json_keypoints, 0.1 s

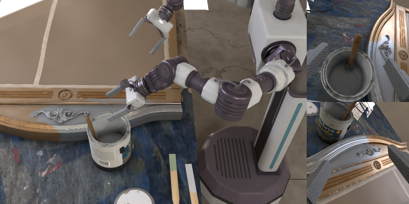R 588 -18 344, 60 63 -49, 74 -22 63, 104. L 701 306 327, 80 7 -60, 8 -100 0, 104. Camera 571 1236 1462, -2 -64 -77, -100 1 2
{"right": {"points": [516.0, -94.2, 402.9, 542.2, -4.8, 305.1, 634.1, -31.7, 383.8]}, "left": {"points": [605.4, 297.7, 399.2, 705.9, 243.7, 326.8, 696.2, 367.3, 327.3]}}

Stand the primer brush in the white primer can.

{"right": {"points": [516.1, -94.3, 402.8, 542.3, -4.9, 305.0, 634.3, -31.8, 383.7]}, "left": {"points": [593.4, 296.5, 411.4, 693.4, 242.7, 338.3, 683.6, 366.3, 339.1]}}
